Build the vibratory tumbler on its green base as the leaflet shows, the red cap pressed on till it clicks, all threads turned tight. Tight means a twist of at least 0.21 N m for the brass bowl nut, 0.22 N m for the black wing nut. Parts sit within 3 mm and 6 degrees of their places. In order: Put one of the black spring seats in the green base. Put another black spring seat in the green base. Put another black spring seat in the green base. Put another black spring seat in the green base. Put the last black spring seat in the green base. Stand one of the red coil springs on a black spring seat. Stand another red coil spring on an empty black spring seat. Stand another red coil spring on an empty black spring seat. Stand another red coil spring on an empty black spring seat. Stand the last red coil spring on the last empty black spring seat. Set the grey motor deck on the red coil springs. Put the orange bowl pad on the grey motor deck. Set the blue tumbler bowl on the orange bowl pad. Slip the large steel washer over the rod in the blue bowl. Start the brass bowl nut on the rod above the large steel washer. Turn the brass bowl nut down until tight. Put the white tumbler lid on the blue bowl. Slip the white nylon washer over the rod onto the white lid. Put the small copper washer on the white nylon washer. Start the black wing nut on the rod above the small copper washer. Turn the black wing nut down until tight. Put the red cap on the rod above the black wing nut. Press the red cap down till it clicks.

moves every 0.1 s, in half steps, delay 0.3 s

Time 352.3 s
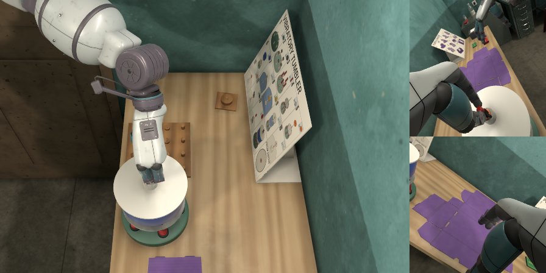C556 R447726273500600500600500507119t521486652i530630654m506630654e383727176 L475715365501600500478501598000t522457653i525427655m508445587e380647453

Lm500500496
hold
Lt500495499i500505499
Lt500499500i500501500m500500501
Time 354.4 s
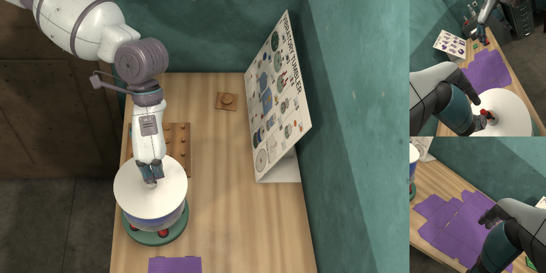C556 R447726273500600500600500507119t521486652i530630654m506630654e383727176 L475709365502600500478501598011t521464653i523419655m509447591e378645454

L435458535
L445462529
L458470523
L468476517
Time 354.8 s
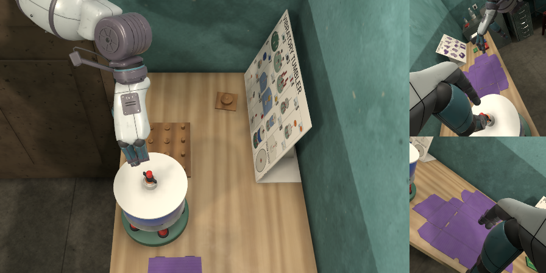C556 R447726273500600500600500507119t521486652i530630654m506630654e383726176 L464696371502600500478501598011t521464653i523419655m509446593e366642460

L478482512
L485490508
L493496504
hold
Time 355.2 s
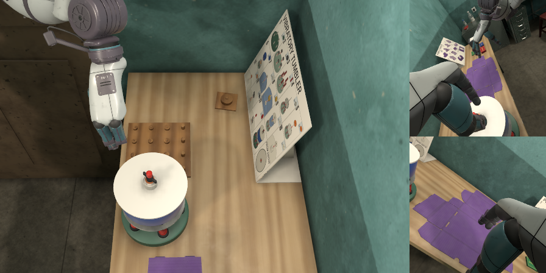C556 R447726273500600500600500507119t521486652i530630654m506630654e383726176 L455690375502600500478501598011t521464653i523419655m509446593e358642464

hold
hold
Lt500503500i500496500m500500502
Lt499515502i500482502m499499516
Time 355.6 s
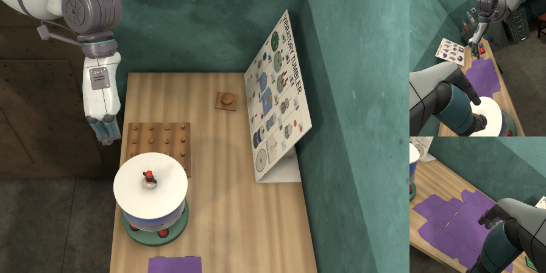C556 R447726273500600500600500507119t521486652i530630654m506630654e383726176 L454689376502600500478501598011t521464653i523419655m509446593e358642464

Lt500532502i500470501m498479544
Lt500541499i503463499m496440556
Lt501532498i506469497m498429542
Lt500521496i506481497m500453517
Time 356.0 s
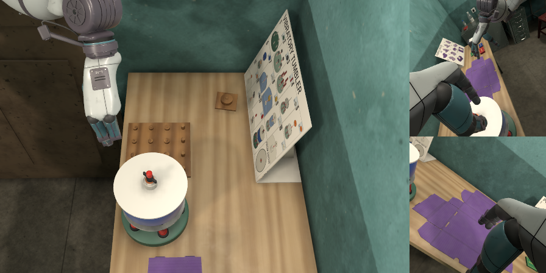C556 R447726273500600500600500507119t521486652i530630654m506630654e383726176 L454689376502600500478501598025t521473654i523408657m508446603e358642464

Lt500509498i504491498m501477501
Lm500490500
hold
hold
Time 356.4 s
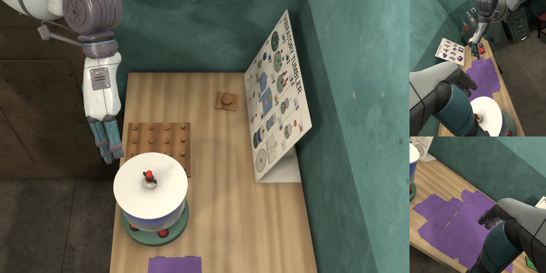C556 R447726273500600500600500507119t521486652i530630654m506630654e383726176 L454689376502600500478501598116t521512652i529372654m506379655e358642464

hold
hold
hold
hold
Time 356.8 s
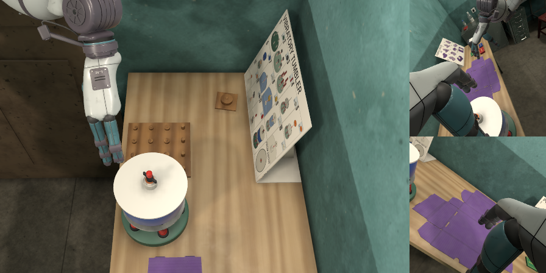C556 R447726273500600500600500507119t521486652i530630654m506630654e383726176 L454689376502600500478501598119t521514652i530370654m506370655e358642464

hold
hold
hold
hold
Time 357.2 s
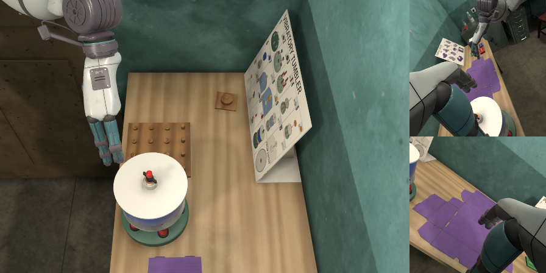C556 R447726273500600500600500507119t521486652i530630654m506630654e383726176 L454689376502600500478501598119t521514652i530370654m506370655e358642464

hold
hold
hold
hold
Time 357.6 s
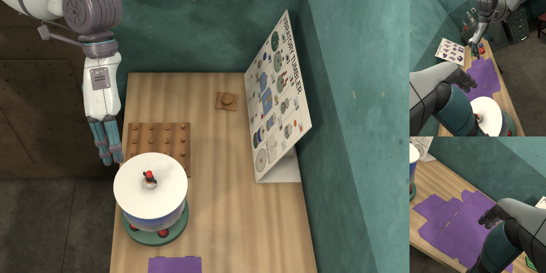C556 R447726273500600500600500507119t521486652i530630654m506630654e383726176 L454689376502600500478501598119t521514652i530370654m506370655e358642464

done
